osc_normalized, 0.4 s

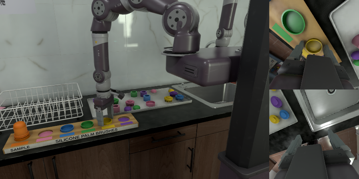R 327 -245 200, 12 -3 -99, -21 -98 0, 94. L 307 421 35, 0 0 -100, 68 -73 0, 71. Base. Camera -492 554 451, 89 -32 -31, -34 -94 -2

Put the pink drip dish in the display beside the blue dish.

[0.001, 0.004, 0.001, 0.000, 0.000, 0.000, -1.00, 0.004, -0.010, 0.036, 0.005, -0.002, -0.008, -0.50, 0.000, 0.000, 0.000]
